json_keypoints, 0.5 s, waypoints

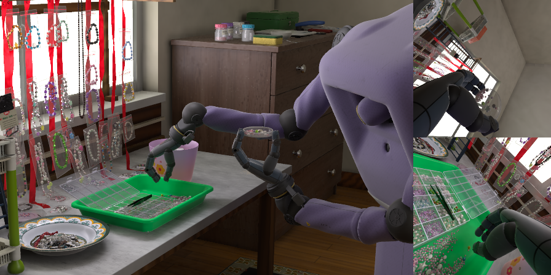R 658 -490 483, -3 3 -100, 92 -38 -4, 10, tips 17 27 105, 26 53 106, 7 53 106. L 538 -47 697, 0 0 100, -94 34 0, 60, tips 17 -3 106, 26 -78 107, 7 -78 107. Camera 1070 1348 1043, -28 -93 -23, -96 28 2
{"right": {"points": [662.0, -492.8, 603.0, 644.1, -483.9, 483.7, 672.0, -495.4, 482.5], "thumb": [17.0, 27.5, 105.5], "index": [26.3, 53.3, 106.4], "middle": [7.2, 53.3, 106.4]}, "left": {"points": [537.9, -46.9, 576.9, 500.3, -33.5, 697.0, 575.8, -60.6, 696.8], "thumb": [16.9, -2.6, 105.7], "index": [26.3, -78.3, 106.6], "middle": [7.2, -78.4, 106.6]}}

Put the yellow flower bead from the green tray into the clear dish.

{"right": {"points": [662.0, -492.8, 602.9, 648.8, -485.8, 483.4, 667.2, -493.5, 482.6], "thumb": [19.4, 49.0, 96.6], "index": [26.3, 37.5, 99.0], "middle": [7.2, 44.5, 103.0]}, "left": {"points": [537.9, -47.0, 577.0, 507.3, -36.0, 697.0, 568.8, -58.1, 696.9], "thumb": [17.4, -13.4, 105.8], "index": [26.3, -70.5, 106.5], "middle": [7.2, -74.5, 106.5]}}
